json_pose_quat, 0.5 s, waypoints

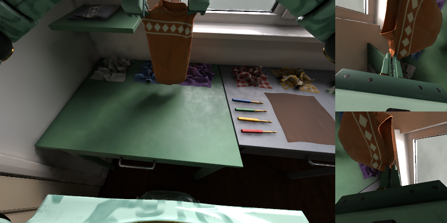R 682 -48 1142, 76 5 -65, 65 2 76, 3. L 681 105 1135, 76 -5 -65, -64 8 -76, 4. Base. Head 3 55. Camera 183 4 1261, 57 3 -82, 5 -100 0
{"right": {"position": [0.682, -0.048, 1.142], "rotation": [0.284, 0.628, 0.656, 0.309], "gripper": 0.003}, "left": {"position": [0.681, 0.105, 1.135], "rotation": [0.293, -0.607, 0.675, -0.301], "gripper": 0.004}, "base": [0.000, 0.000, 0.000], "head": [0.052, 0.959]}

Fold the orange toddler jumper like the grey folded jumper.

{"right": {"position": [0.686, -0.048, 1.140], "rotation": [0.289, 0.626, 0.653, 0.313], "gripper": 0.000}, "left": {"position": [0.685, 0.106, 1.133], "rotation": [0.296, -0.605, 0.673, -0.306], "gripper": 0.006}}
